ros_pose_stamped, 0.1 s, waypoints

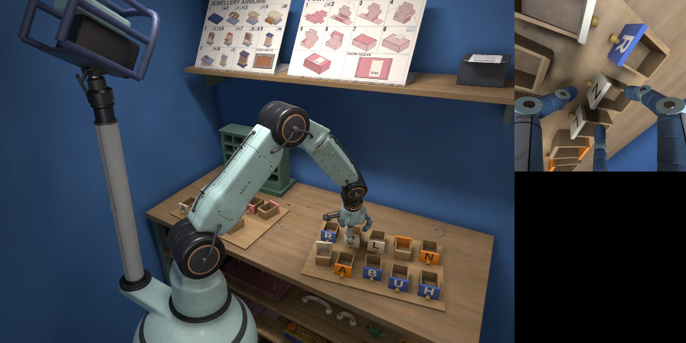R 524 -217 84, 31 5 -95, 93 18 31, 71, tips 0 -43 147, 38 22 147, -38 21 146. Base. Camera -458 -532 871, 71 52 -47, 56 -82 -6
pose: {position: {x: 0.5237, y: -0.2172, z: 0.0838}, orientation: {x: 0.630, y: 0.760, z: 0.119, w: 0.103}}
gripper: {position: 0.0713}
thumb: {thumb_x: 0.0000, thumb_y: -0.0431, thumb_z: 0.1467}
index: {index_x: 0.0381, index_y: 0.0225, index_z: 0.1466}
middle: {middle_x: -0.0379, middle_y: 0.0215, middle_z: 0.1464}
base: {forward: 0.0000, left: 0.0000, turn_left: 0.000}

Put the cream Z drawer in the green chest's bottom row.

pose: {position: {x: 0.5239, y: -0.2152, z: 0.0708}, orientation: {x: 0.631, y: 0.759, z: 0.120, w: 0.104}}
gripper: {position: 0.0718}
thumb: {thumb_x: 0.0000, thumb_y: -0.0427, thumb_z: 0.1464}
index: {index_x: 0.0378, index_y: 0.0231, index_z: 0.1466}
middle: {middle_x: -0.0382, middle_y: 0.0220, middle_z: 0.1467}
base: {forward: 0.0000, left: 0.0006, turn_left: 0.000}
